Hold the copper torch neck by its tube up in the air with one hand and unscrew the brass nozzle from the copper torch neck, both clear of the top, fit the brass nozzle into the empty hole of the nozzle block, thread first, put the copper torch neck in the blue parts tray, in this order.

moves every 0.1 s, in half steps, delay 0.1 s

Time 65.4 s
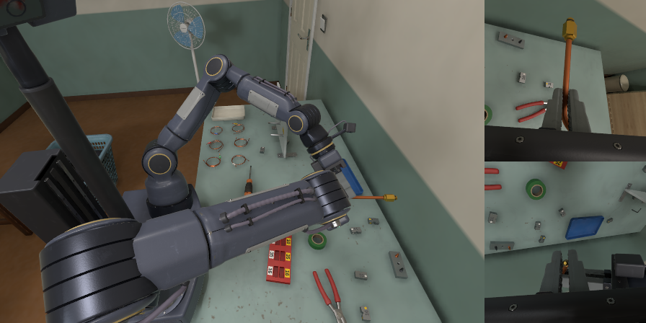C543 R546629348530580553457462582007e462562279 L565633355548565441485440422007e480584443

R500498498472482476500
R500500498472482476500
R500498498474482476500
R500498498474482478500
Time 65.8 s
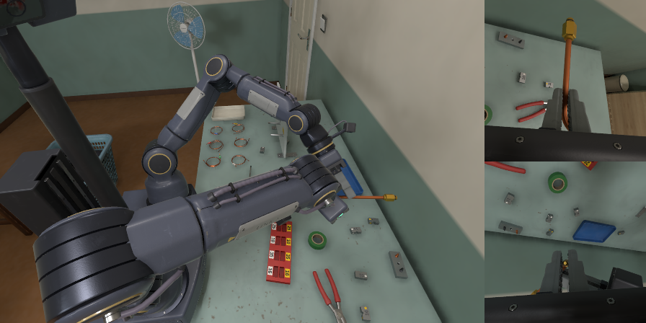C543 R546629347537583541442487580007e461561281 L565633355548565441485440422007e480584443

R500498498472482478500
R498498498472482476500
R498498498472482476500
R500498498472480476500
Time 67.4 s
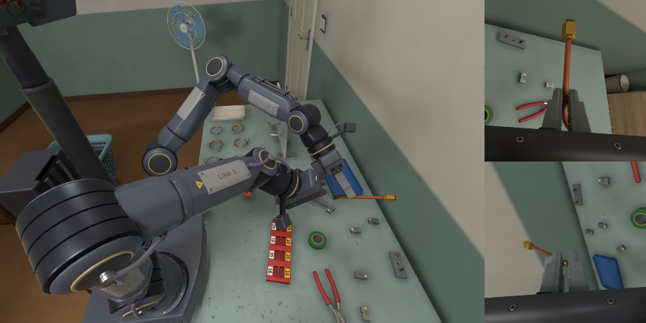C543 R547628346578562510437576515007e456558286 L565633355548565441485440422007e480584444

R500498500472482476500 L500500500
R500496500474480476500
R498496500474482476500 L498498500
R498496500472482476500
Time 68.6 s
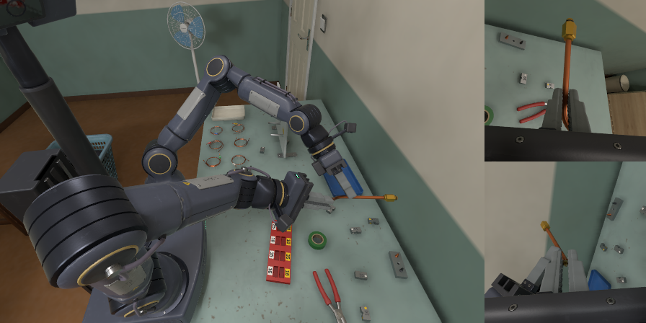C543 R546627345591541511463589473007e454558286 L567635357548565441485440422007e482587445

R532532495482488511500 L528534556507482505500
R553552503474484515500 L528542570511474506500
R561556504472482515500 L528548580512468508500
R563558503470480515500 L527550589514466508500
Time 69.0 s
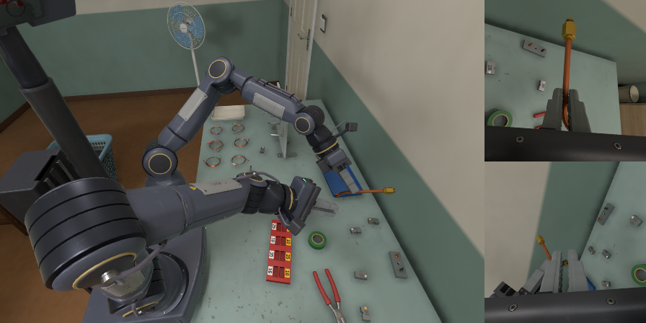C543 R554634344586550513459580456007e463559289 L573643370553570452499444417007e481585444

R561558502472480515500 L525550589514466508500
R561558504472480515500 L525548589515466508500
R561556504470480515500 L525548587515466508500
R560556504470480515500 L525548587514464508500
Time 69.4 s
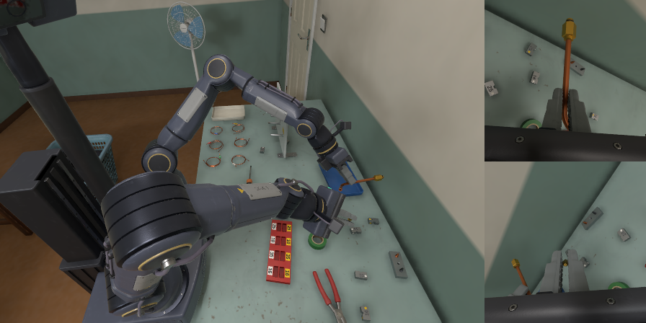C543 R568647345578562513459565436007e477564295 L579653388558577473523453415007e481583440

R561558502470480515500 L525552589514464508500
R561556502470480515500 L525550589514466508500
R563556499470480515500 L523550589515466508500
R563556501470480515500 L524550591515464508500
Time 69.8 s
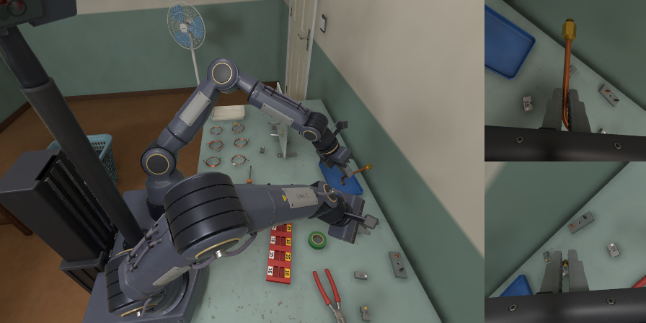C543 R581659345568573509463544418007e491574300 L585664407557582495547463420007e485585435

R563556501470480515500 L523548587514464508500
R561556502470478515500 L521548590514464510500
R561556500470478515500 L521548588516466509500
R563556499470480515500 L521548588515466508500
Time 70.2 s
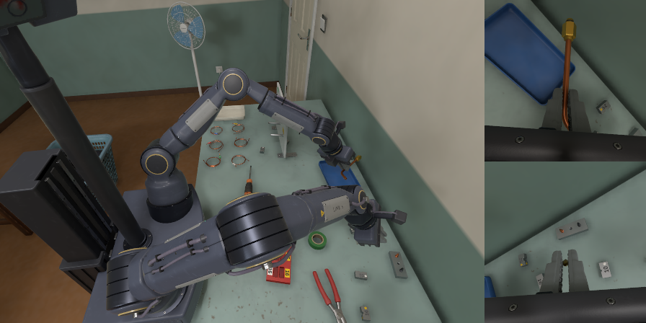C543 R595671346559581501472521406007e506590303 L590675426550585518568474432007e493592431

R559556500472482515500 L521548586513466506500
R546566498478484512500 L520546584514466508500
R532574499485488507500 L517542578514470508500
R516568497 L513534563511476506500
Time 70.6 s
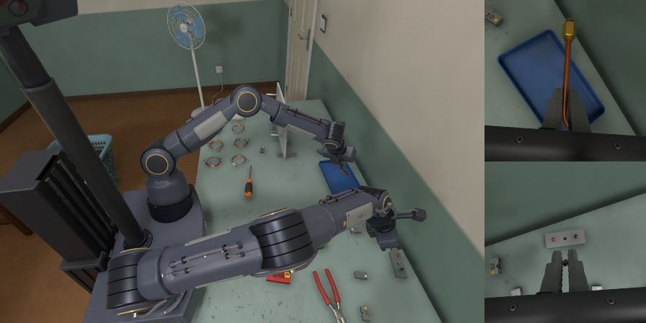C543 R606685346550586493483502401007e515608311 L595685444538585537584485448007e501607427

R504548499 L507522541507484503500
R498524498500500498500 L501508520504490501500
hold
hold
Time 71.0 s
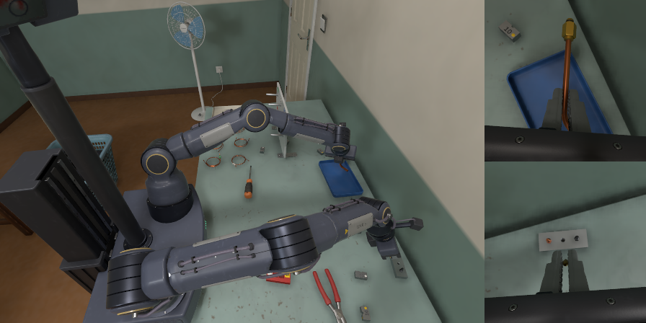C543 R608694346550586492485500401007e516612312 L597690451531584544590489457007e504614426

R496498501
hold
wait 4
R496498499 L496496499 B501500500
R489498498 L489496498 B503500500
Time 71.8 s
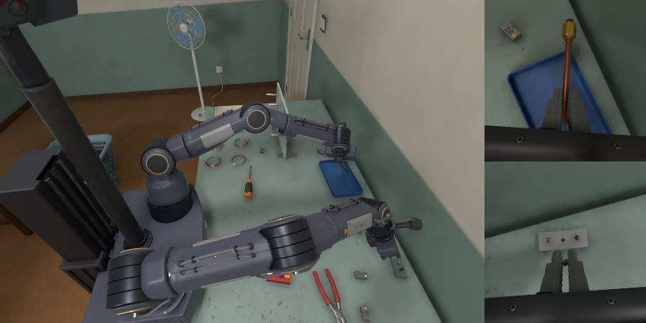C543 R608694346550586492485500401007e516612312 L597690451531584544590489457007e504614426

R484498499 L484498499 B507499500
R480498499 L477498498 B510499500
R475498498 L475498498 B513499500
R471498499 L473496498 B513499500
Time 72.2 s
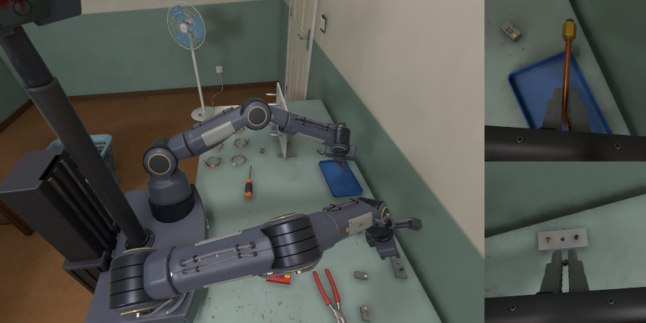C543 R608694346550586492485500401007e519608311 L597690451531584544590489457007e506609427

R473498498 L473498498 B513499500
R475498498 L475498496 B511500500
R482496499 L481496497 B509500499
R488498500 L488498500
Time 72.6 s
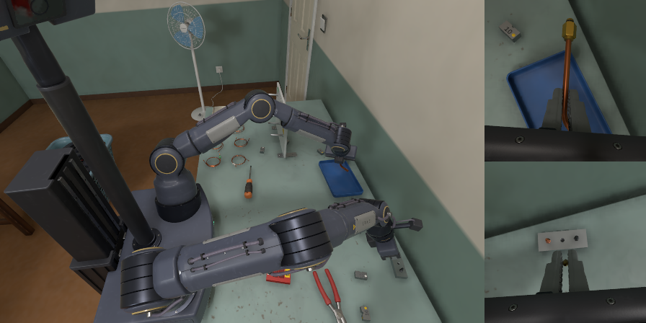C543 R608694346550586492485500401007e522604311 L597690451531584544590489457007e509604428

hold
hold
hold
hold
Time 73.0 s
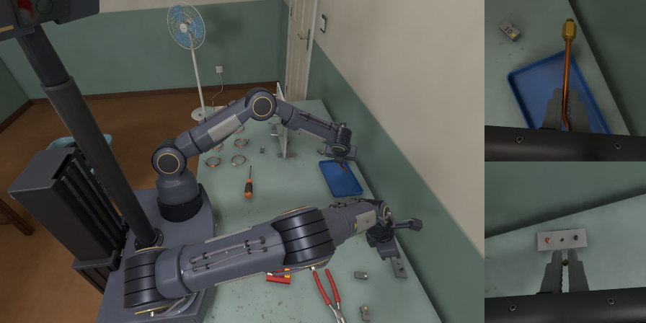C543 R607694345550586492484500401007e522604311 L597690451531584544590489457007e509604428

R516506499501500506500
R532512499504500513500
R542518497505500517500
R540520497505498515500
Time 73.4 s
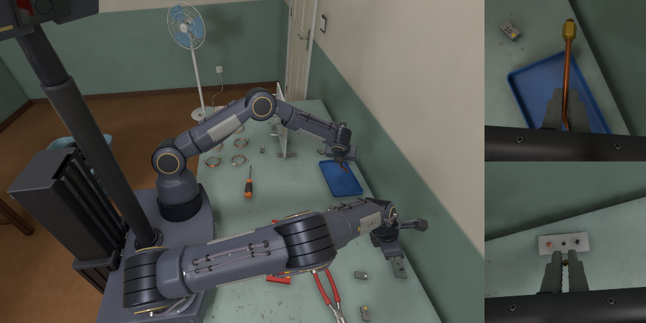C543 R612696345544589493484500401007e525614311 L597690451531584544590489457007e509604428

R526524498504498510500
R514526498501500506500
R504526499500500502500
R500524500
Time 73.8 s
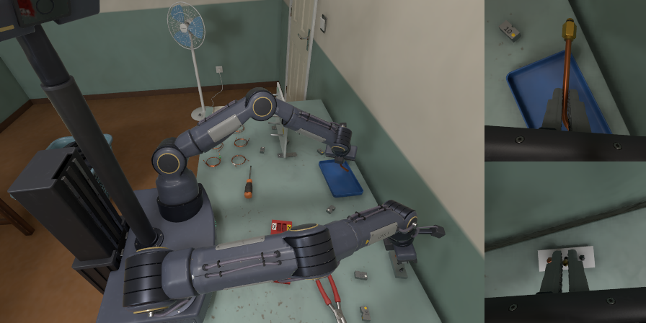C543 R618701345538592495485501401007e528625315 L597690451531584544590489457007e509604428

R498514498
hold
hold
hold
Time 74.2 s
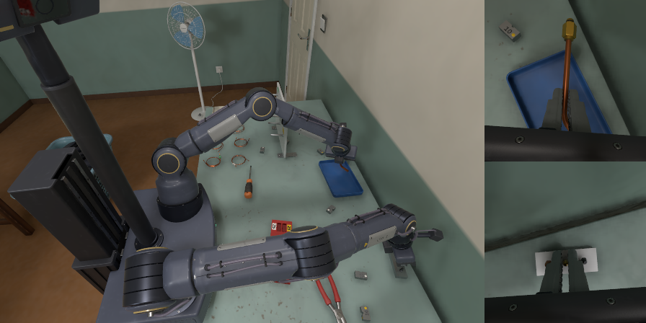C543 R618704345538592495485501401007e528626315 L597690451531584544590489457007e509604428

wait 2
R496496499
hold
R497498496
hold
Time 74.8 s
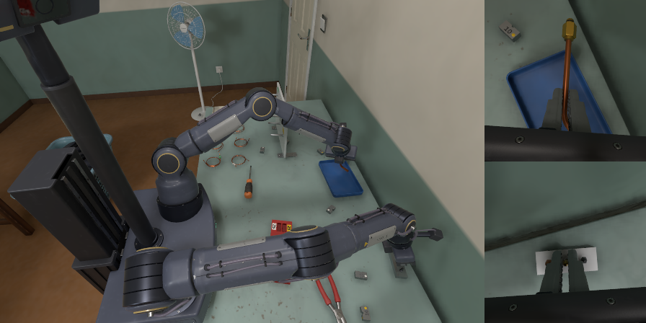C543 R618704345538592495485501401007e528625315 L597690451531584544590489457007e509604428

R498498498
hold
R496498501
R496500501
R498502500
R498502498
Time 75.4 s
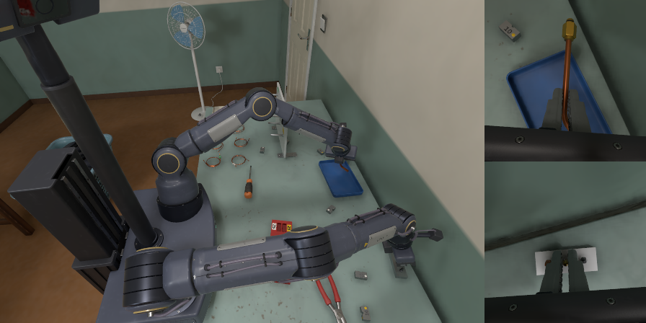C543 R618704345538592495485501401007e528626315 L597690451531584544590489457007e509604428

R498502498
R498504498
R496504499
R496504499
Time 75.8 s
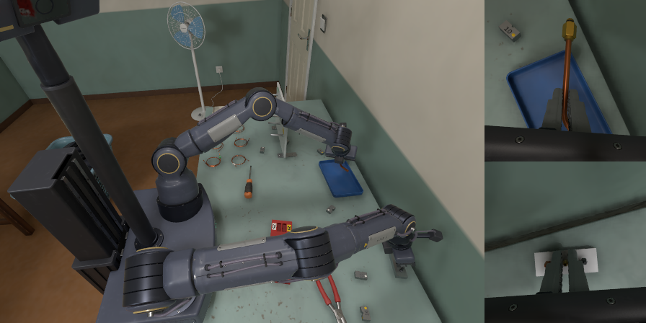C543 R618705345538592495485501401007e528626315 L597690451531584544590489457007e509604428

R498504498
R498504498
hold
hold
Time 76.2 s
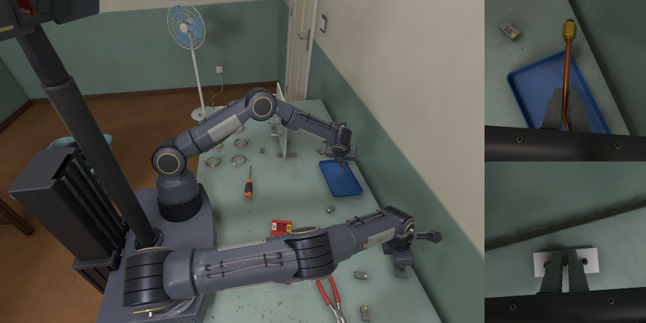C543 R618706345538592495485501401007e528627315 L597690451531584544590489457007e509604428

R496500501500500500510
R496500501500500500506
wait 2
R498500498
hold
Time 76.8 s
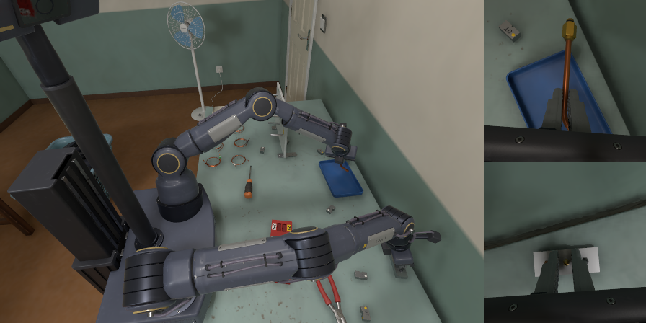C543 R618707345538592495485501401013e528627315 L597690451531584544590489457007e509604428

R496488499
R496470499
R494452499
R489446498
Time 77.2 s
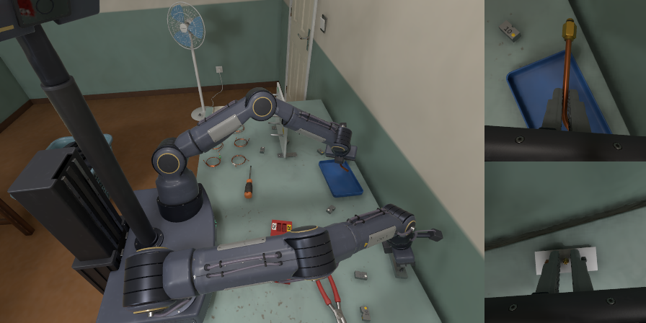C543 R617702345538592495485501401013e527623314 L597690451531584544590489457007e509604428

R479438497
R466428494
R458422489
R455424487
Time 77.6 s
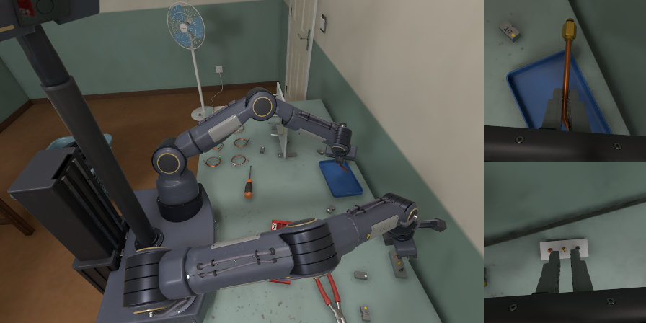C543 R611687344539592495485501401013e524609309 L597690451531584544590489457007e509604428

R462434490
R470448493
R481470495
R489486498
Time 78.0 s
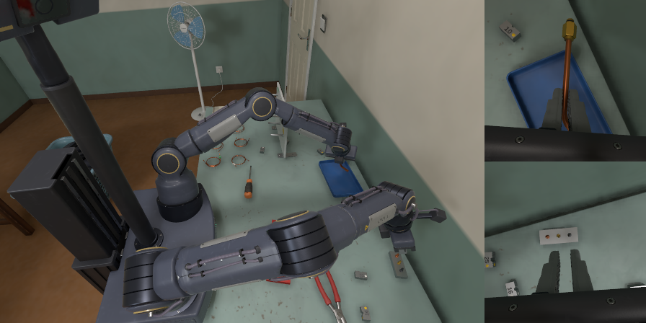C543 R606677342538592495485501401013e519599305 L597690451531584544590489457007e509604428

hold
hold
hold
L489512486
L483528470
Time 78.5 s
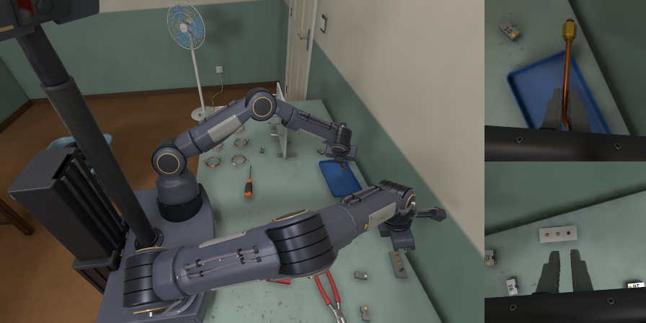C543 R605676342538592495485501401013e519598305 L597691450531584544590489457007e509604428

L477544457
L474550454
L478544463
L484536476
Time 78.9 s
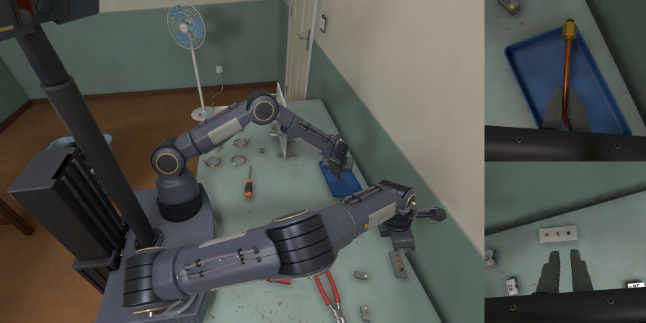C543 R605676342538592495485501401013e519598305 L592701442531584544590489457007e511605423

L492526489
L495526493
L498522498
L498520500
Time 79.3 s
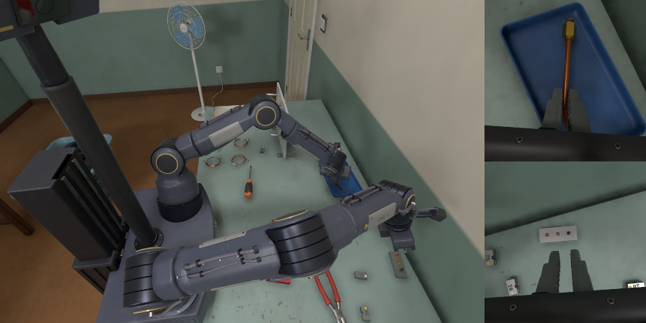C543 R605676342538592495485501401013e519598305 L591706440531584544590489457007e512607421

L498512500
hold
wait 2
L498498500500500500511
hold
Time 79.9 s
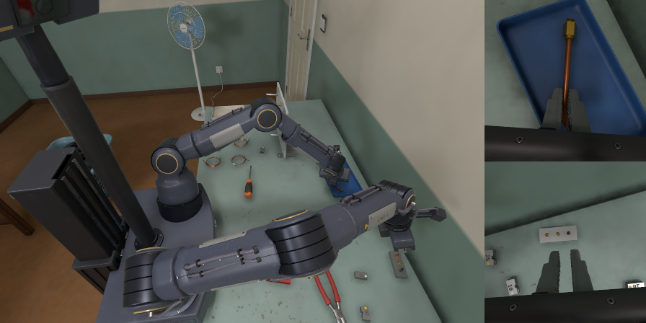C543 R605676342538592495485501401013e519598305 L591708440531584544590489457007e512609421

hold
hold
hold
hold
L498488498500500500512
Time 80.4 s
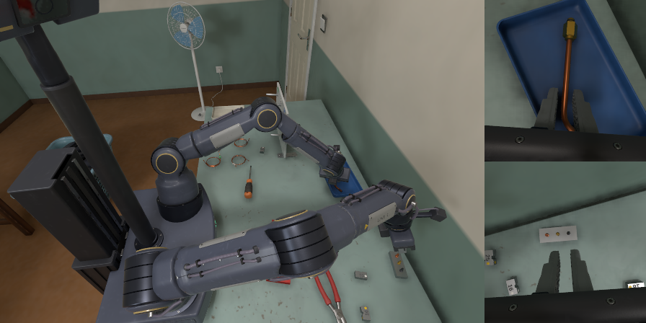C543 R605676342538592495485501401013e519598305 L591708440531584544590490457018e512609421

L495468497
L495448495
L492440491
L490428488
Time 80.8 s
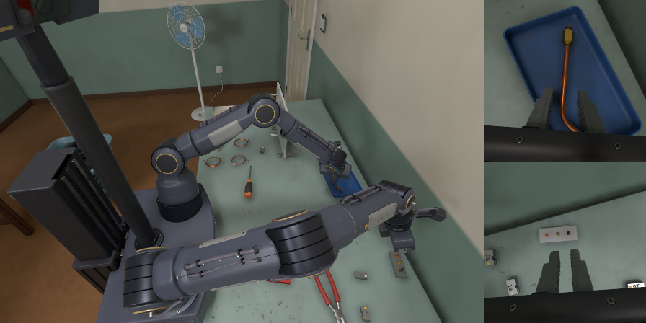C543 R605676342538592495485501401013e519598305 L591699439531584544590489457030e510603421

L484418480
L482410477
L480414479
L484426480
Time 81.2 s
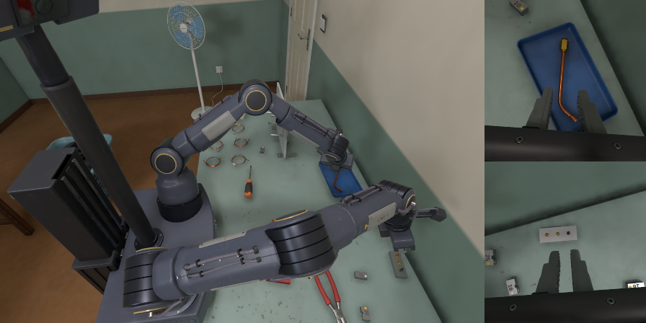C543 R605676342538592495485501401013e519598305 L588682435531584544590489457030e504591421

L489446486500500500500
L492468489
L493486497
hold
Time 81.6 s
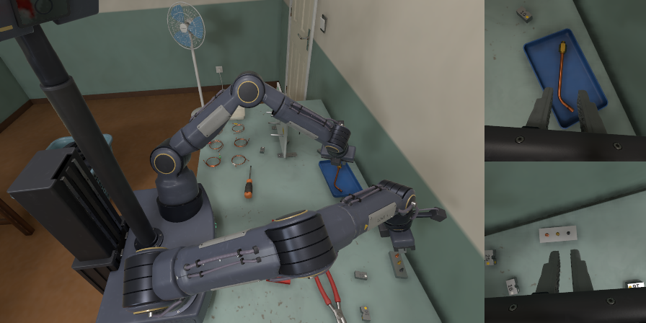C543 R605676342538592495485501401013e519598305 L586675433531584544590489457030e500587421

hold
hold
hold
hold
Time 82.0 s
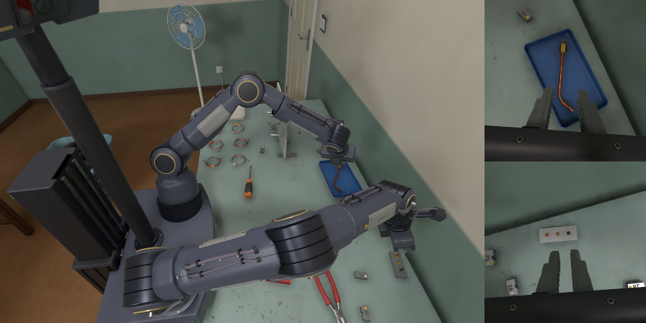C543 R605676342538592495485501401013e519598305 L586675433531584544590490457030e500587421

hold
hold
hold
hold
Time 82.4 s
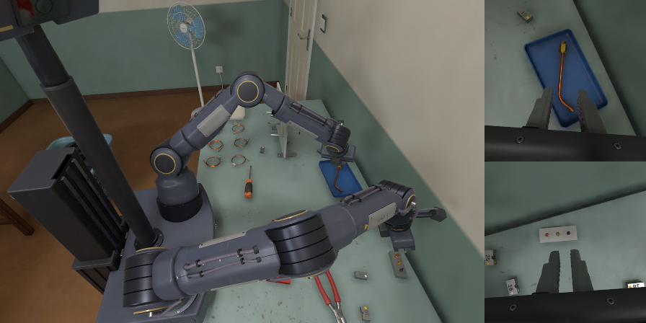C543 R605676342538592495485501401013e519598305 L586675433531584544590489457030e500587421

done
